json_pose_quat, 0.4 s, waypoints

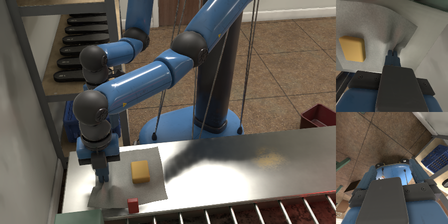R 521 -61 726, 0 0 -100, 0 -100 0, 94. L 715 149 773, 1 -1 -100, 73 -68 1, 2. Camera 1033 599 1428, -61 -46 -64, -61 80 0
{"right": {"position": [0.521, -0.061, 0.726], "rotation": [0.000, -1.000, 0.000, 0.000], "gripper": 0.094}, "left": {"position": [0.715, 0.149, 0.773], "rotation": [0.006, 0.918, 0.397, 0.003], "gripper": 0.002}}

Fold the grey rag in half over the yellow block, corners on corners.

{"right": {"position": [0.522, -0.061, 0.725]}, "left": {"position": [0.713, 0.151, 0.773], "rotation": [0.003, 0.918, 0.397, -0.002], "gripper": 0.000}}
